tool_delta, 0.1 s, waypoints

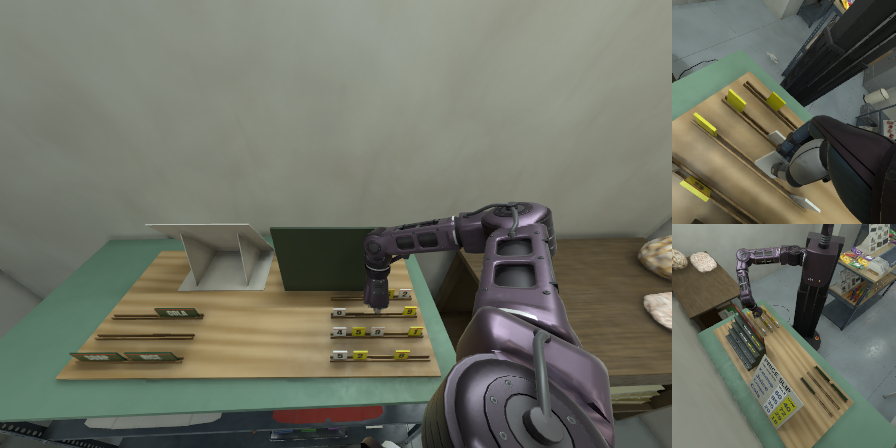R 117 573 359, 0 95 31, 1 31 -95, 0, tips 13 32 104, 20 45 106, 5 45 105, -8 33 50, -17 33 45. Base. Camera 683, 0 63 78, 100 0 0

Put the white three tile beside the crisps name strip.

R500500499500500501499t501509497i499496498m500496498r499501498l500501498 B500500500
